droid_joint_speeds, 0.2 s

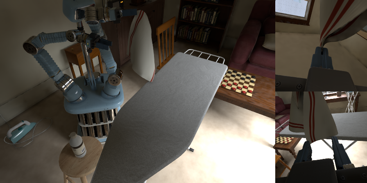R joints -42 -6 28 105 -20 20 16, 253 173 1060, 43 88 -17, 90 -44 0, 45. L joints 72 -35 68 64 -72 78 -119, 314 324 1258, 22 97 9, -96 23 -14, 2. Torso joints 244. Camera 1224 158 1521, -74 15 -65, 20 98 0

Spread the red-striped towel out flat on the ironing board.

[0.43, -0.03, 0.37, 0.33, -0.89, -0.30, 0.89, 0.52, 0.28, -0.12, 0.26, -0.01, 0.11, 0.06, 0.14, 1.00, 0.000]
